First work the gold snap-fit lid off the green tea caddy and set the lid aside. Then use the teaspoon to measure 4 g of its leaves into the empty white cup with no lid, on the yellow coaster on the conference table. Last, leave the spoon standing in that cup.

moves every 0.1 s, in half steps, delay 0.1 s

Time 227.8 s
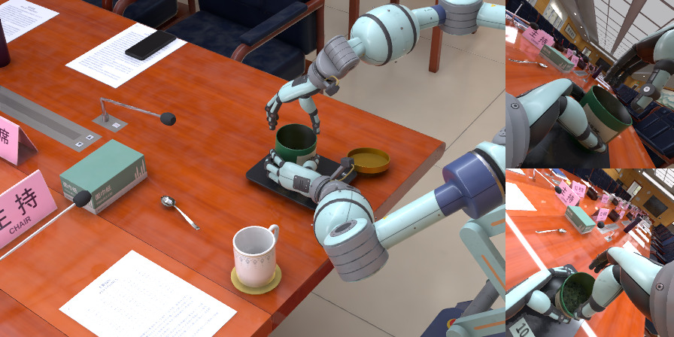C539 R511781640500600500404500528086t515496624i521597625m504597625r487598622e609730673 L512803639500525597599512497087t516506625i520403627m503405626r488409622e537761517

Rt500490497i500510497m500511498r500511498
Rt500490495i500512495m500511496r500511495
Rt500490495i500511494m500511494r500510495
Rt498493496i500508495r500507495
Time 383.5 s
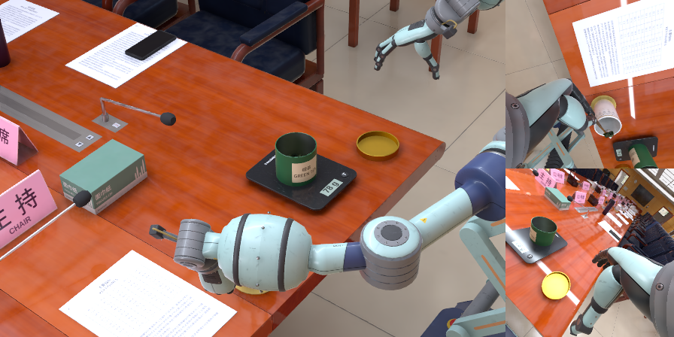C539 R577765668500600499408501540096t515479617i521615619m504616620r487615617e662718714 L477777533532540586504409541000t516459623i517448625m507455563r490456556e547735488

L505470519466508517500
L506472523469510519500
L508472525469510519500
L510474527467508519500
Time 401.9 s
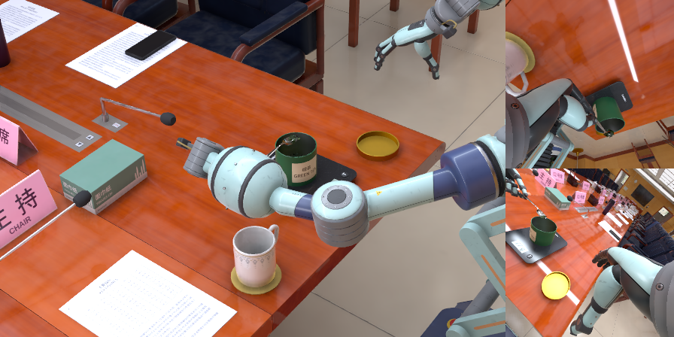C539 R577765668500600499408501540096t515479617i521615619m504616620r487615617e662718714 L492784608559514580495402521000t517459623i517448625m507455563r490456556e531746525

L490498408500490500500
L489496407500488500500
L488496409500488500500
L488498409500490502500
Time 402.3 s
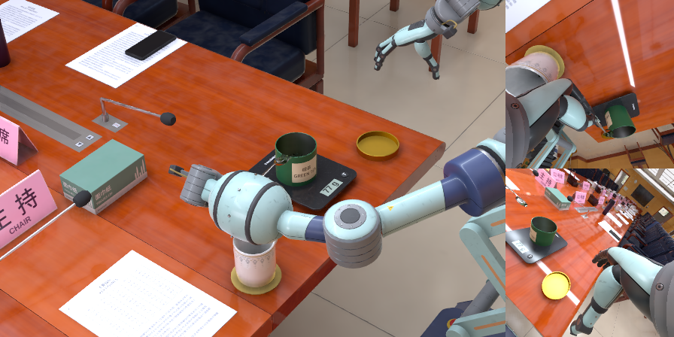C539 R577765668500600499408501540096t515479617i521615619m504616620r487615617e662718714 L488783588552514584493402520000t517459623i517448625m507455563r490456556e535745511

L490498408500490502500
L490496408500490500500e506490485
L490498408500490500500t502483493i503519491
L490496410500490500500
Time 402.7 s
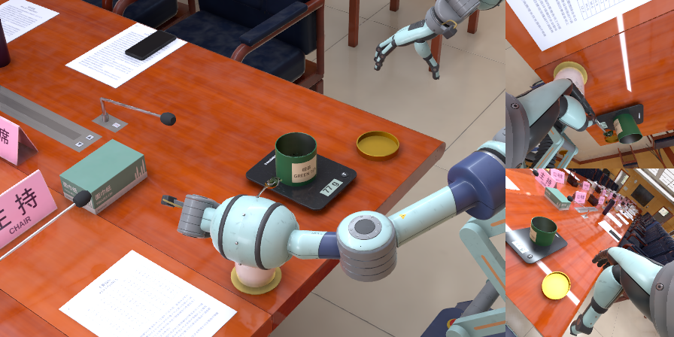C539 R577765668500600499408501540096t515479617i521615619m504616620r487615617e662718714 L484783569545514588492402520000t517459623i517448625m507455563r490456556e540742500

L490498410500490500500
L490498410500488500500
L492498410498488500500
L492498410498490500500
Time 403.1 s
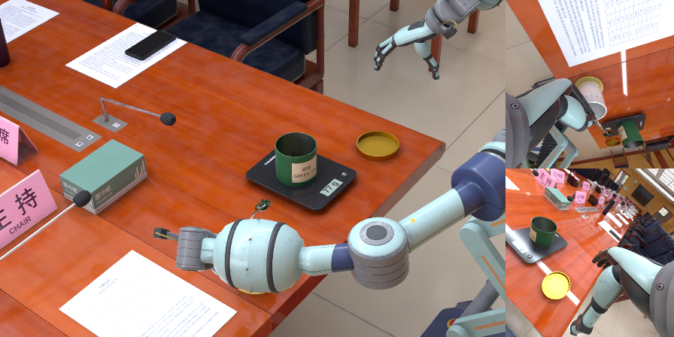C539 R577765668500600499408501540096t515479617i521615619m504616620r487615617e662718714 L481782549537514592490402519000t516460623i517448625m507455563r490456556e544740493

L493496416498490502500
L492488436491494507500
L494478460481500511500
L496470488472504515500
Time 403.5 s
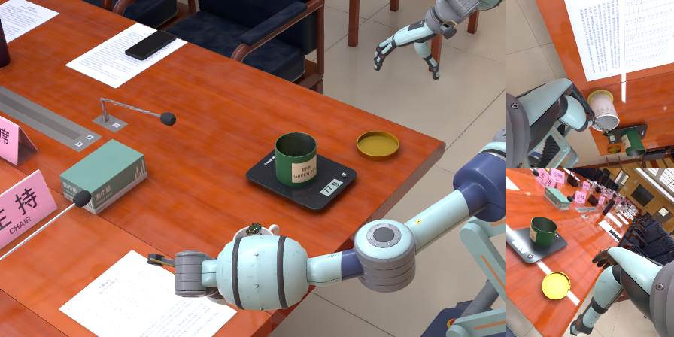C539 R577765668500600499408501540096t515479617i521615619m504616620r487615617e662718714 L478781533531521593493403524000t516460623i517448625m507455563r490456556e546738490

L499468506468508517500
L500466514467510519500
L502468516467508519500
L505470519467508519500
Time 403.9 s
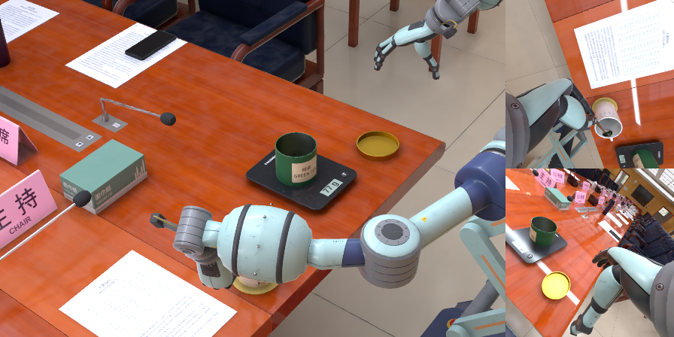C539 R577765668500600499408501540096t515479617i521615619m504616620r487615617e662718714 L477775534532547582507412547000t516460623i517448625m507455563r490456556e547734488

L508472523469508519500
L508472525469508519500
L510474527467508519500
L513476528469510519500
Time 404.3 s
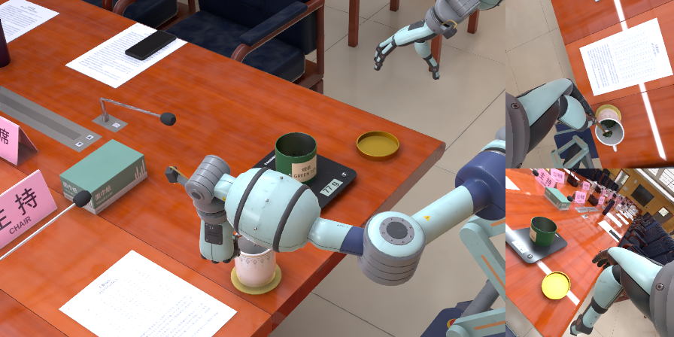C539 R577765668500600499408501540096t515479617i521615619m504616620r487615617e662718714 L477770538528570566523429566000t516460623i517448625m507455563r490456556e547732487

L515476528471510521500
L516478526471508523500
L518480525471508525500
Re494508499 L520482525471510525500e480496527
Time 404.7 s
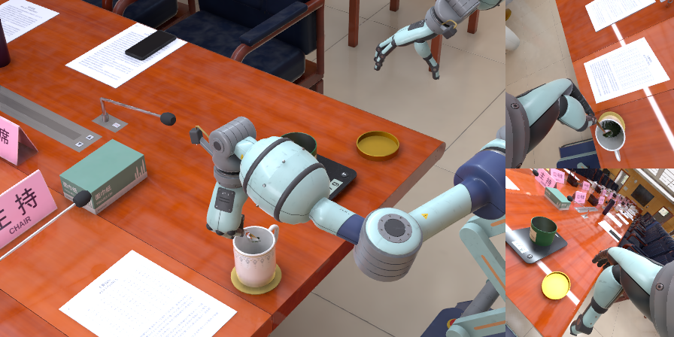C539 R577765668500600499408501540096t515479617i521615619m504616620r487615617e662718714 L479766543520585548537448577000t516460623i517448625m507455563r490456556e546731489

L520484527471510525500
L523486529471508525500
L525490529473508524500
L524494527473510524500
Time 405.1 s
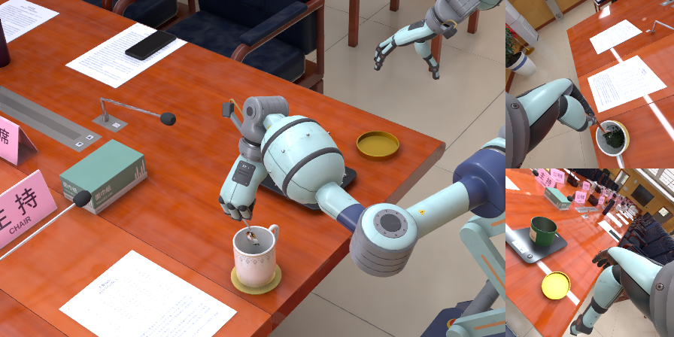C539 R577765668500600499408501540096t515479617i521615619m504616620r487615617e662718714 L484763549502597524551478583000t516460623i517448625m507455563r490456556e545730491

L526498526471510525500
Re494510499 L526500526475508522500e474488539
L524502525479506520500e479470536
L514500514486504512500e481474533
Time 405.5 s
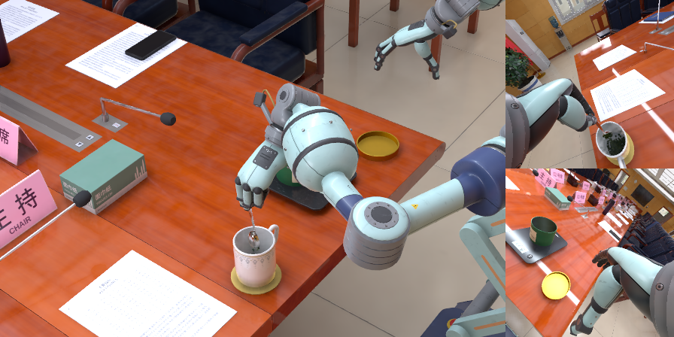C539 R577765668501600499408501540096t515479617i521615619m504616620r487615617e662718714 L488763555485599505558504581000t516460623i517448625m507455563r490456556e542730494

L507500503e486486525
L494488489505500493500
L482470478518500483500
L478462473525500476500
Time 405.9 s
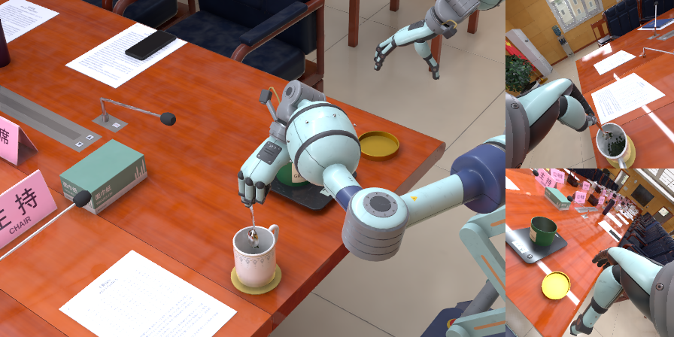C539 R577765668500600499408501540096t515479617i521615619m504616620r487615617e662719714 L488761555485599504559506580000t516460623i517448625m507455563r490456556e542726495

L476460473526500474500
L481470493526500474500
L489484520524498474500t502482493
L499496547521494477500
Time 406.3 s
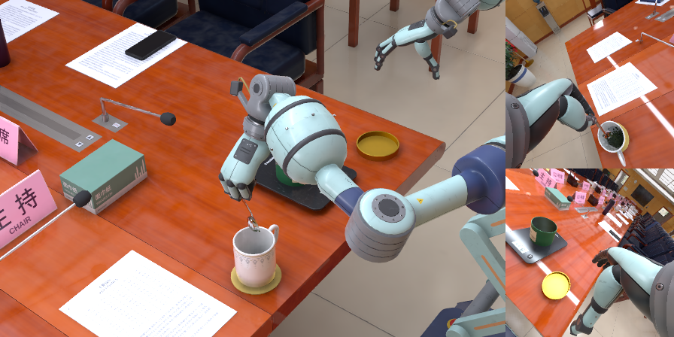C539 R577765668500600499408501540096t515479617i521615619m504616620r487615617e662719714 L484755552503598521558481579000t516460623i517448625m507455563r490456556e544725493

L508506566519492479500
L514510575517492481500
L516512576516492483500
L519510580514492486500
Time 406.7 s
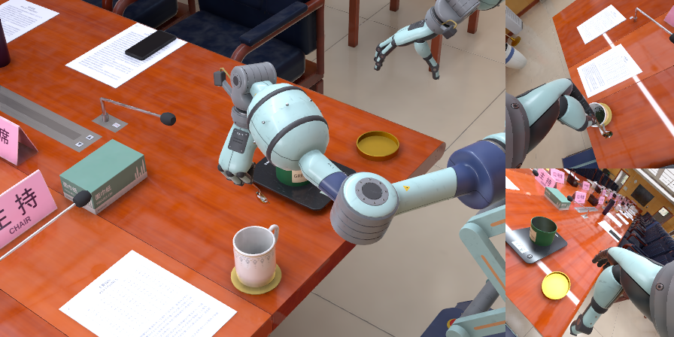C539 R577765668500600499408501540096t515479617i521615619m504616620r487615617e662719714 L485756568519591537547459578000t516460624i517448625m507455563r490456556e538723502

L521510584510492488500e469494574
L526508587507492491500e470492580
L528506589505492495500e472496581
L531504592502490498500e474496591
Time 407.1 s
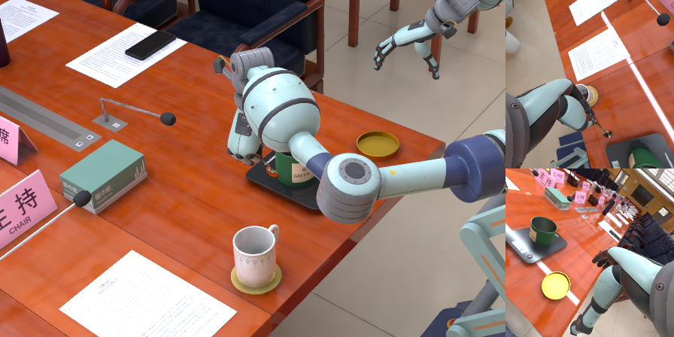C539 R577765668500600499408501540096t515479617i521615619m504616620r487615617e662719714 L490758588524586544538450577000t516460624i517448625m507455563r490456556e533722513

L531502594498490500500e479484596
L533502596496492503500e485478598
L534502598497492505500e488480605
L529520584493492505500e494484602
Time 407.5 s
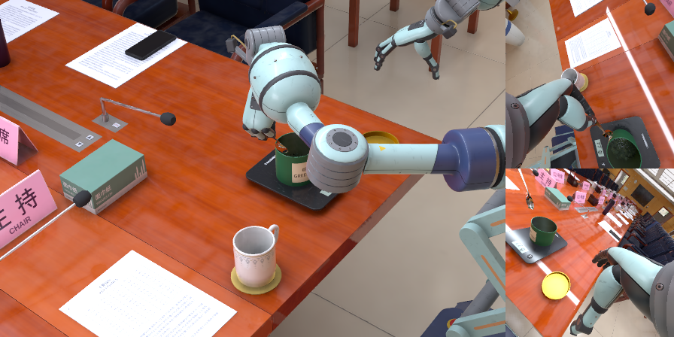C539 R577765668500600499408501540096t515479617i521615619m504616620r487615617e662719714 L497759609520587544533451581000t516460624i517448625m507455563r490456556e530719529

L522540561489494508500e497496587
L514556538487496510500e497516573
L510564523485498510500e498524565
L508560515489500508500e499524557
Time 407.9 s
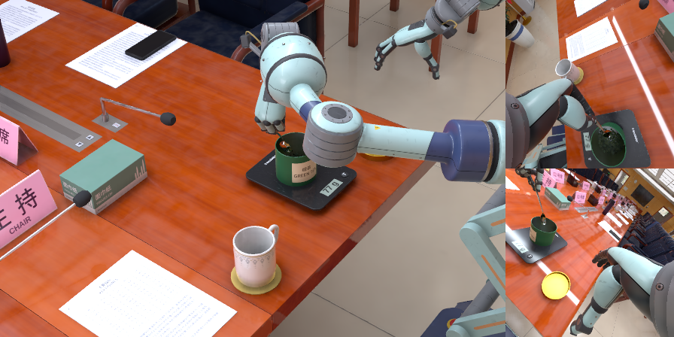C539 R577765668500600499408501540096t515479617i521615619m504616620r487615617e662719714 L500770621513592537533461586000t516460624i517448625m507455563r490456556e529717544

L508550511495502505500
L507538507500500500500
L507530505507500495500
L506526501515500492500
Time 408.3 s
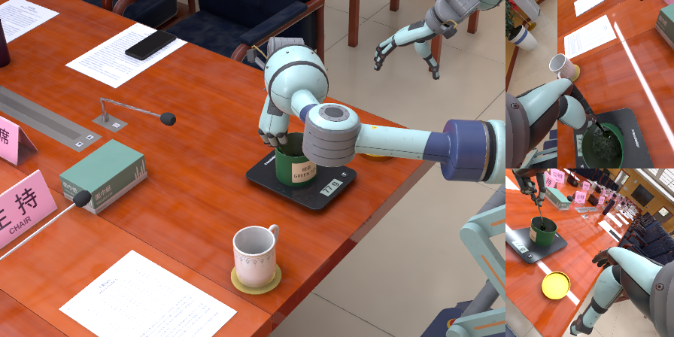C539 R577765668500600499408501540096t515479617i521615619m504616620r487615617e662719714 L501780624511593534533464587000t516460624i517448625m507455563r490456556e528721549

L504522497522500488500
L504516497522500486500
L504512499519500489500
L505512503517500491500
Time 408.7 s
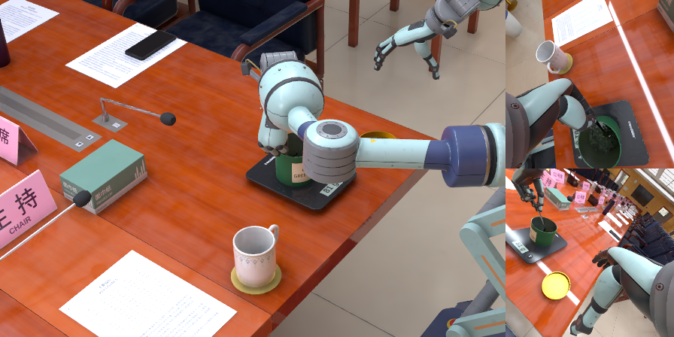C539 R577765668500600499408501540096t515479617i521615619m504616620r487615617e662719714 L502785625519586547530449581000t516460624i517448625m507455563r490456556e528726544

L505512503517500491500
L504508499511500492500
hold
L498496490511500494500
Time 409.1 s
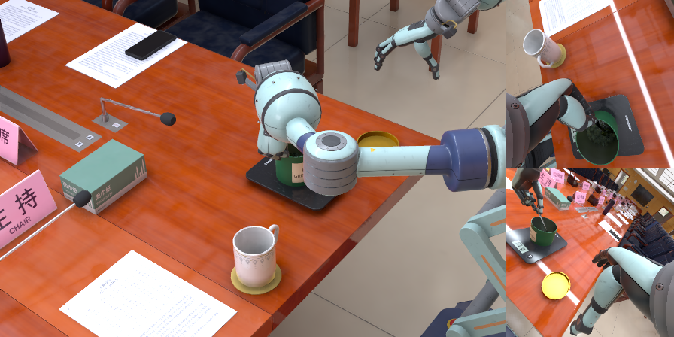C539 R577765668500600499408501540096t515479617i521615619m504616620r487615617e662719714 L502787626524580555527441576000t516460624i517448625m507455563r490456556e528729540

L491494479526500486500
L485500466539500476500
L483504456546500471500
L485510454550502470500
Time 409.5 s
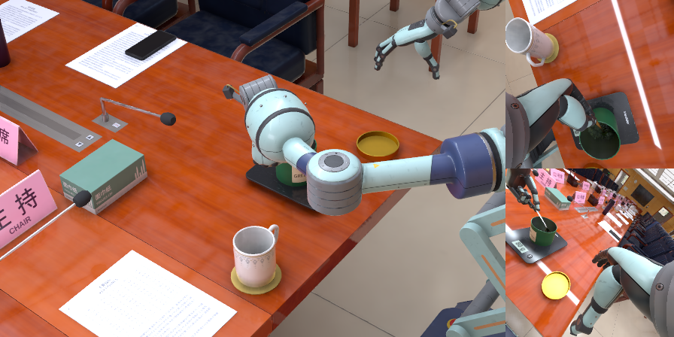C539 R577765668500600499408501540096t515479617i521615619m504616620r487615617e662719714 L500786622534563570517423561000t516460624i517448625m507455563r490456556e528733530

L489514457548502472500
L493510471533500481500
L498502486515500492500
hold
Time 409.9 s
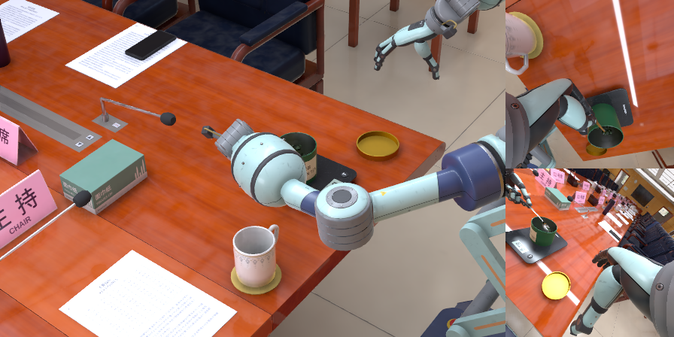C539 R577765668500600499408501540096t515479617i521615619m504616620r487615617e662719714 L498788615543533584502407536000t516460624i517448625m507455563r490456556e532741517

hold
hold
L501498496502502500500
L491492491509510495500
